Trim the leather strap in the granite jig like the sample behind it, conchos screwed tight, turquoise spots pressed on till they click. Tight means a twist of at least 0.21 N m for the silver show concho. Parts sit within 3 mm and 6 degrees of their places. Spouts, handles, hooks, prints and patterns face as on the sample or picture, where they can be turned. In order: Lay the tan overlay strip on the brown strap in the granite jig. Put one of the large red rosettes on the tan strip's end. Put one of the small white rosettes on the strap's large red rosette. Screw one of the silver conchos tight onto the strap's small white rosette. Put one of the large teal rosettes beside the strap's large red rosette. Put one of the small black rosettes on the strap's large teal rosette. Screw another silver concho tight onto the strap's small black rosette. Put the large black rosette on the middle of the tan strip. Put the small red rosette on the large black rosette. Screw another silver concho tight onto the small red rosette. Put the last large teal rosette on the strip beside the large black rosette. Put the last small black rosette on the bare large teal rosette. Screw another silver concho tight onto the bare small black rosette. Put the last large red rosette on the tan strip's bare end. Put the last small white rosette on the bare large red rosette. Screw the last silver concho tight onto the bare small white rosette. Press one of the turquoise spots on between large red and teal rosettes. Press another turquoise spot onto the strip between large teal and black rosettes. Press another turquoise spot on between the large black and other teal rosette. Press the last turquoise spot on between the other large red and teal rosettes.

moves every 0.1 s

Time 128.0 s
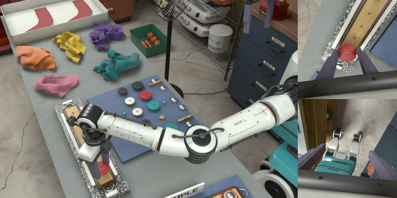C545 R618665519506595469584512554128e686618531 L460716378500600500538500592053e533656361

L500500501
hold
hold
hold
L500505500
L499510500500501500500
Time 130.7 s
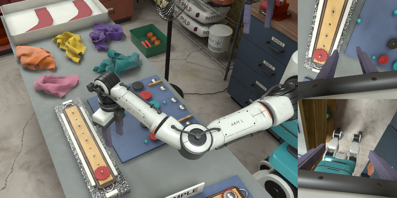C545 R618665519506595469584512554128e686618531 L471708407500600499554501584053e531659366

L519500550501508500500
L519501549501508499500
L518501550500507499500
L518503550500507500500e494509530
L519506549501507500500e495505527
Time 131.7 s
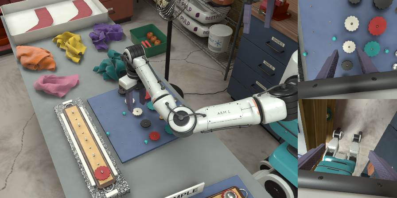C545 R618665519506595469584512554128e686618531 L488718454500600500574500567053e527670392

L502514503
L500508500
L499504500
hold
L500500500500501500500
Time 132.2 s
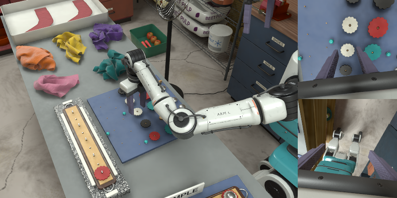C545 R618665519506595469584512554128e686618531 L488723455500600500574500567053e527672392

hold
hold
L500505500
L501510500
L501511500
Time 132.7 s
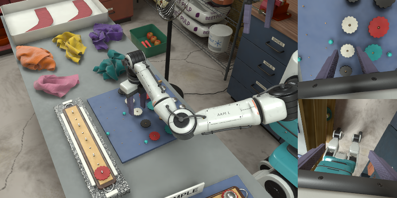C545 R618665519506595469584512554128e686618531 L489725455500600500575500567053e527673392

L500508500
L500504500
hold
hold
L500500500500499500489
hold
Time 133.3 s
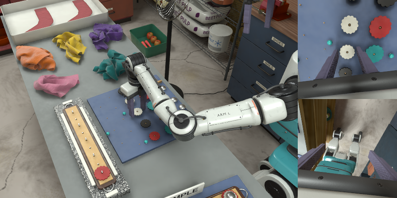C545 R618665519506595469584512554128e686618531 L489727455500600500574500567053e528673392

hold
hold
hold
hold
L500494500
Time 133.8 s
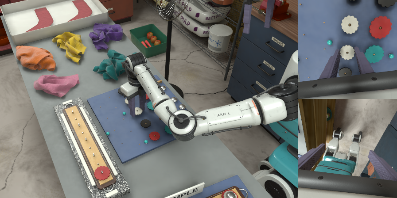C545 R618665519506595469584512554128e686618531 L489727455500600500574500567042e528673392

L500486499
L498475495
L496467489
L491466478
L487471466
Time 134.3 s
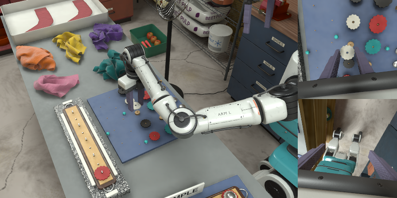C545 R618665519506595469584512554128e686618531 L487713450500600500574500567042e526669389

L484482456
L482492452
L481498451
L482499451
L482500451
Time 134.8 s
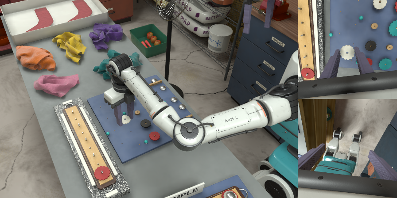C545 R618665519506595469584512553128e686618531 L477708424500600500574500567042e529662373

L481500450
L481500451
L482500451
L482502451499500500500
L482504451
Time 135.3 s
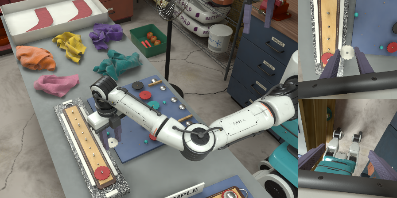C545 R618665519506595469584512553128e686618531 L467709397500600500574500567042e532656362

L483507455
L485510462
L490512473
L494512484
L497510492
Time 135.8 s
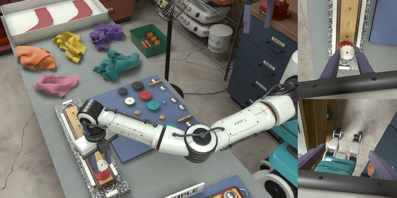C545 R618665519506595469584512553128e686618531 L461714379500600500574500567042e533655361

L498507497
L500504499
hold
hold
hold
hold
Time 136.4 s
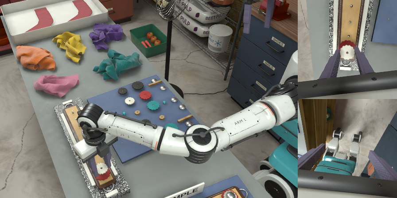C545 R618665519506595469584512554128e686618531 L460716378500600500574500567042e533655360

hold
L499500501
hold
hold
L500499500
hold
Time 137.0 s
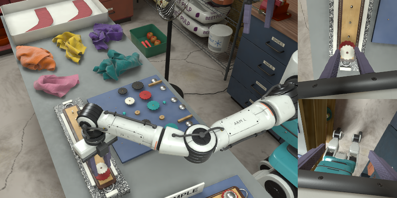C545 R618665519506595469584512554128e686618531 L460716378500600500574500567042e533655361

hold
L500505500500501500500
L500509500500502500500
L500510499
L500509499
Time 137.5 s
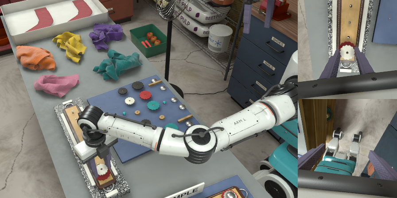C545 R618665519506595469584512554128e686618531 L460719378500600500575500566042e533655361

L500508500
L500506501
L500503500
L500501500500500500511
hold
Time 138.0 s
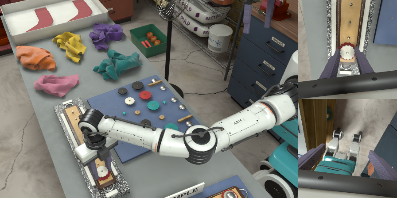C545 R618665519506595469584512554128e686618531 L460721378500600500575500566042e533656360

hold
hold
hold
hold
L500494500
L501487501
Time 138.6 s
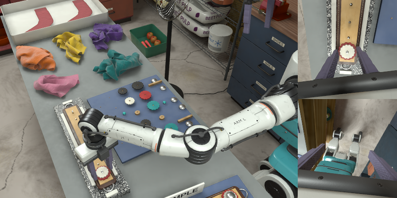C545 R618665519506595469584512554128e686618531 L460721379500600500575500566053e533656361

L507478505
L514473511500501500488
L525476518
L535483526e515475478
L541492530e516478480
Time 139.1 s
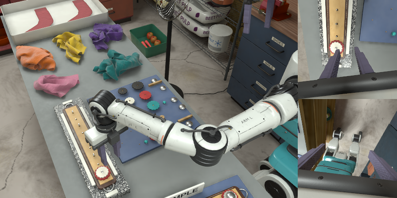C545 R618665519506595469584512553128e686618531 L470709386499600499576501565041e538646353

L543497531
L543500531501501499500
L543501531
L543501531
L542500532
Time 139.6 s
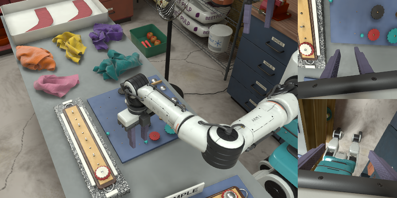C545 R618665519506595469584512554128e686618531 L494708403499600499576501564041e544638347

L542500532
L542500532
L542500532501501499500
L542500532
L542501531
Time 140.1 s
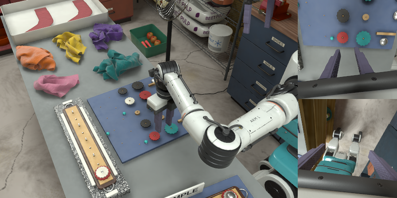C545 R618665519506595469584512554128e686618531 L517708420499600500577501564041e541641349

L541503531
L541507531500501499500
L539512529
L534518525
L527523520
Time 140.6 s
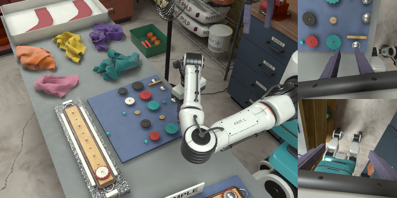C545 R618665519506595469584512554128e686618531 L538713436499600499577501563041e532657362

L517523512
L507519506
L502513502
L501508500
L500504500
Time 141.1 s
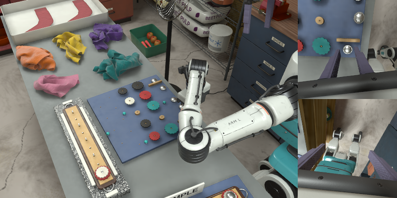C545 R618665519506595469584512554128e686618531 L543722439500600500577500563041e531663366

hold
hold
hold
L501504500
L501508499
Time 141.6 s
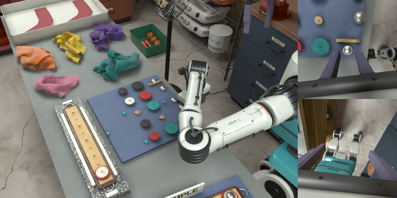C545 R618665519506595469584512554128e686618531 L543724439500600500577500563041e532663365

L501510499
L500510500
L500508500
L500506500
hold
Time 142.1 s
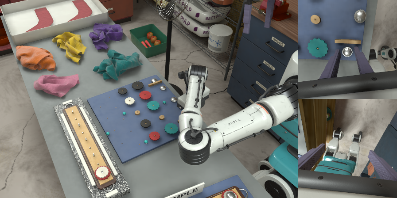C545 R618665519506595469584512554128e686618531 L543728439500600500577500563041e532663365

hold
L500500500500500500460
hold
hold
hold
hold
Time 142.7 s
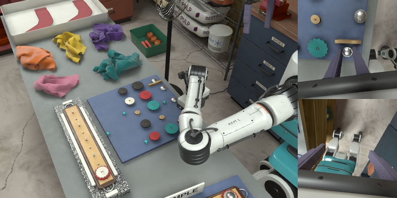C545 R618665519506595469584512554128e686618531 L543728439500600500577500563029e532663365

hold
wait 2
L500494500
L500487500500498500500
L499483500500493500500
L499482499500488500500
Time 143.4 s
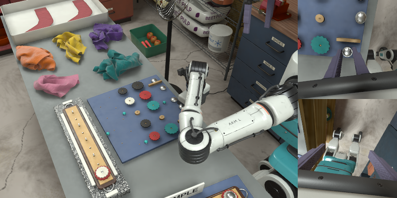C545 R618665519506595469584512554128e686618531 L543723439500600500573500569029e532662365

L496480498500484500500
L494478496500481500500
L491479493500481500500
L488482491500481500500
L485485489500481500500
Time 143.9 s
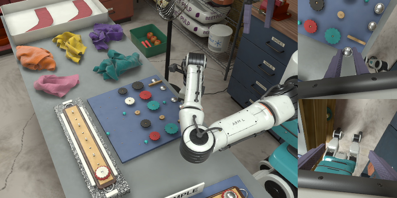C545 R618665519506595469584512554128e686618531 L538712436500600500545500590029e532657362

L483488488500481500500
L482492487500481500500
L481495486500481500500
L480497485500481500500
L480498485500481500500
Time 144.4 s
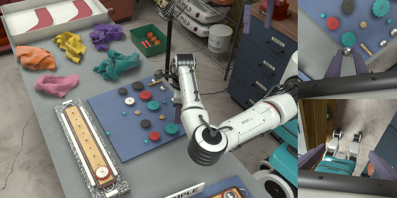C545 R618665519506595469584512554128e686618531 L528708428500600500510500600029e537648354

L480499486500481500500
L481500486500481500500e507491492
L481500486500481501500
L480500486500482501500
L480500485500482500500
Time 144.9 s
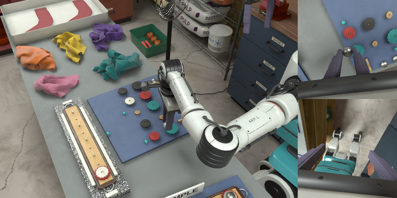C545 R618665519506595469584512553128e686618531 L517708420500600500474500597029e541641349

L480500486500481500500
L481500486499481500500
L481500486499481501500
L480500485500481501500
L480500485500481500500
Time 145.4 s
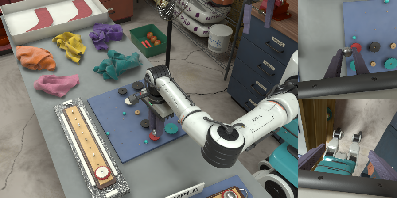C545 R618665519506595469584512554128e686618531 L506708412500600500441500581029e543638347

L480500485500481500500
L480500486500481501500
L481500486500481501500
L481500486500481500500
L480500486500481500500
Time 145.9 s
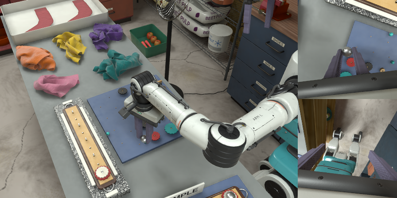C545 R618665519506595469584512553128e686618531 L495708404501600500416500554029e544637347

L480500486500482501500
L481499486500482501500
L481499486500481500500
L480500486500481500500
L480501486499481500500
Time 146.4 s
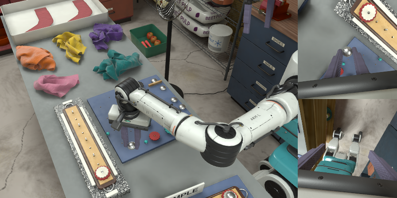C545 R618665519506595469584512554128e686618531 L485708397500600500402500521029e543638348

L480500485499481501500
L480500485500481501500
L481500486500481501500
L481501486500481500500
L480502486500481500500
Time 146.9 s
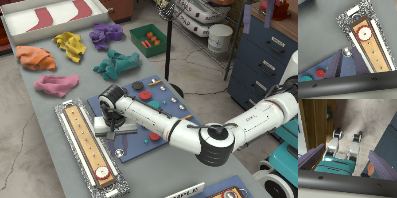C545 R618665519506595469584512554128e686618531 L474709389500600501401501484029e540642351

L480502486499481501500
L480503486499481501500
L480503486500482501500
L482505487500483500500
L484507488499484500500
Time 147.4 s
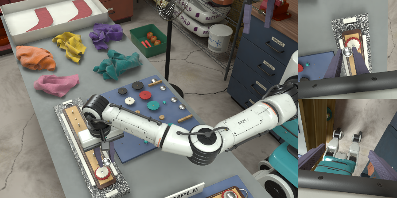C545 R618665519506595469584512554128e686618531 L464711381501600501412501452029e535651357

L487508491499489500500
L491509493499494501500
L494508496
L497506497500499500500
hold
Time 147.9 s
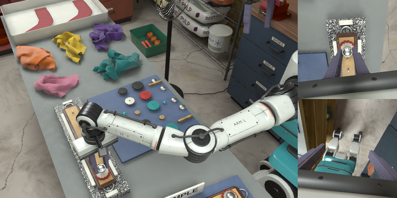C545 R618665519506595469584512553128e686618531 L460715378500600500417500444029e533656361

hold
L500500501
hold
L500501500
L500505500
L500509500
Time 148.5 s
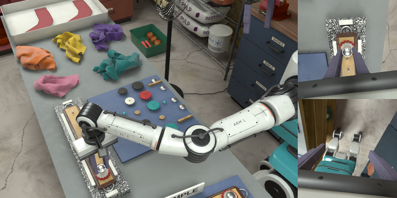C545 R618665519506595469584512554128e686618531 L460716379500600500417500444029e533656362

L500509500
L500507500
hold
hold
hold
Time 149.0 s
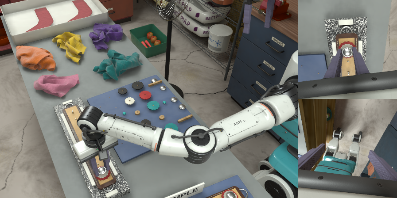C545 R618665519506595469584512554128e686618531 L460719378500600500417500444029e533657361

L500501501500523500500
L500502501500546500500
L500502501500554500500
L500502501500554500500
L500502501500555500500
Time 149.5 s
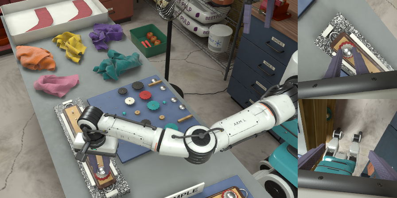C545 R618665519506595469584512554128e686618531 L460719378500600500403500525029e533656361

L500502501500555500500
L500502501500555500500
L500502501500555500500
L500502501500555499500
L500502501500555499500
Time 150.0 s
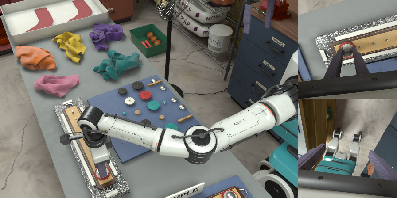C545 R618665519506595469584512554128e686618531 L460719378500600500472500596029e533656361

L500502501500555500500
L500502500500555500500
L500502500500555500500
L500502501499554500500
L500502501499555500500
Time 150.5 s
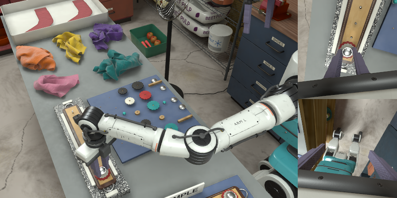C545 R618665519506595469584512554128e686618531 L460719378500600500568500574029e533656360

L500502501500555499500
L500502501500555499500
L500502501500555500500
L500502501500555500500
L500502501500555500500
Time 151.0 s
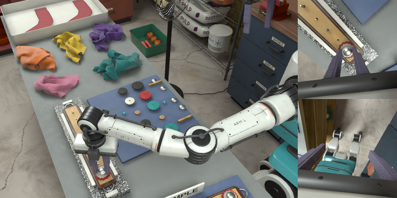C545 R618665519506595469584512554128e686618531 L460719378500600500598500479029e533656361

L500502501500555500500
L500502501500555500500
L500502501500555500500e499498499
L500502501500554500500
L500502501500554499500
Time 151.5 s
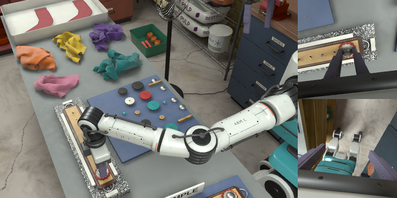C545 R618665519506595469584512554128e686618531 L460719378500600500533500406029e533656360

L500502501500551499500
L500502501500532500500
L500502500500512500500
hold
hold
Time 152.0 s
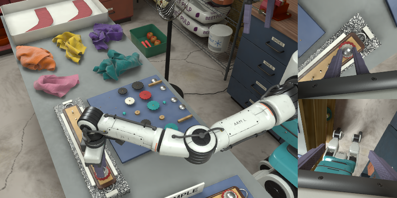C545 R618665519506595469584512554128e686618531 L460719378500600500494500400029e533656361

L500502501499499500510
L500502501499499500508
L500502501500500500500
hold
L500500499500496500500
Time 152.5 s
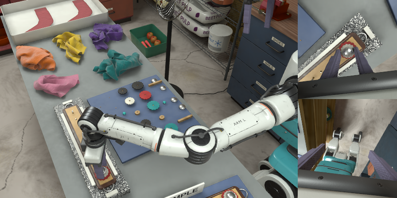C545 R618665519506595469584512553128e686618531 L460720379500600500495500400039e533656361

L500499499500476500500
L500499499500456500500
L500500500500447500500
L500500500500445500500
L500500500500445500500
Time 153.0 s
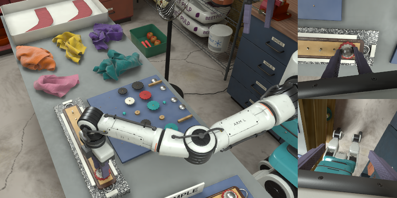C545 R618665519506595469584512554128e686618531 L460719379500600500572500430037e533656361

L500500500500445500500
L500501500500445500500
L500501500500445500500
L500500500500445500500
L500500500500445500500
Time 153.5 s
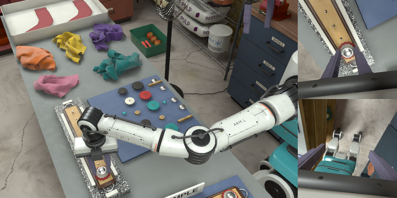C545 R618665519506595469584512554128e686618531 L460719378500600500596500526037e533657361

L500500500500445500500e500496498
L501500500500445500500
L500499500500445500500
L500500500500445500500
L500501500500445500500
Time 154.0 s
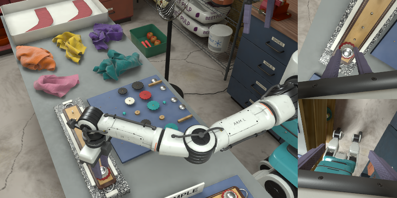C545 R618665519506595469584512554128e686618531 L460719379500600500526500596037e533656361

L500500500500446500500
L500500500500445500500
L500500500500445500500
L501500500500445500500
L500500500500445501500
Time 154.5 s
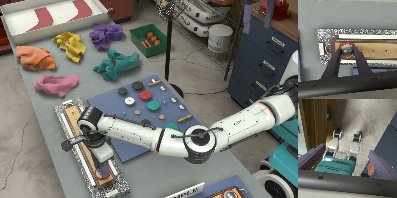C545 R618665519506595469584512554128e686618531 L460719379500600500431501572037e533656361

L500500500500445501500
L500500500501445500500
L499500500501445500500
L500500501500445500500
L500500501500445500500
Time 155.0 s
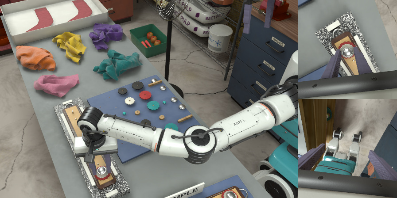C545 R618665519506595469584512554128e686618531 L460719379500600500403500477037e533657361

L500500500500446500500
L500500499500445500500
L500500500500449500500
L500500500500468500500
hold
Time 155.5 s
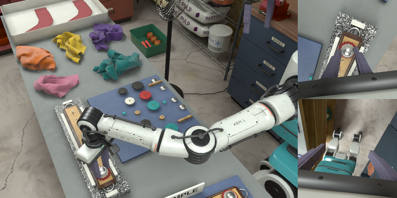C545 R618665519506595469584512554128e686618531 L460719379501600500449501414037e533657361

hold
L500500500499500501463
hold
L500500500500500500500
hold
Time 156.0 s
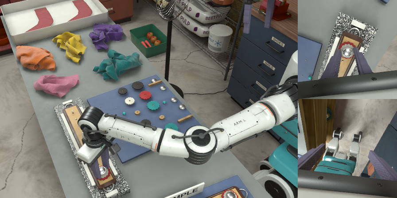C545 R618665519506595469584512554128e686618531 L460720378500600500449500414032e533656361

hold
hold
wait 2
L500500501500522500500
L500500501500543500500
L500500500500551500500
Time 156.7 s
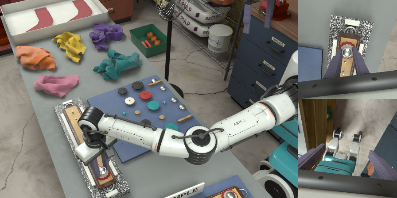C545 R618665519506595469584512554128e686618531 L460720378500600500425500434029e533656361

L500500500500551499500
L500500500500551499500
L500500501500551500500
L500500501500552500500
L500500501500552500500
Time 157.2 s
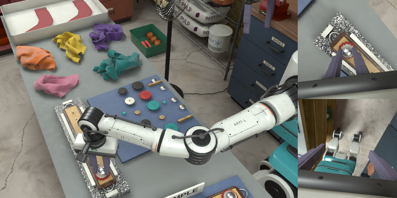C545 R618665518506595469584512554128e686618531 L460720378500600500403500525029e533656361

L500500501500551499500
L500500501500551499500
L501500501500552500500
L501501501499552500500
L501500501499551499500
